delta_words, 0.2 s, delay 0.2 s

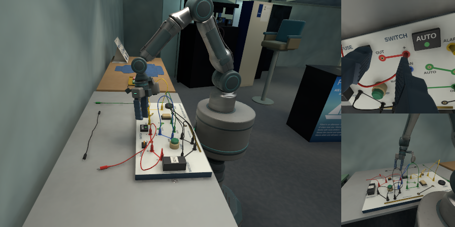R -97 488 959, 14 98 -17, 40 11 91, 41. Base. Camera 629, 3 44 90, 100 -7 0

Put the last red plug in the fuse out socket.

R left 18 up 15 near 30 tipnear 7 cw 27 tipright 6 open 14 B500500500
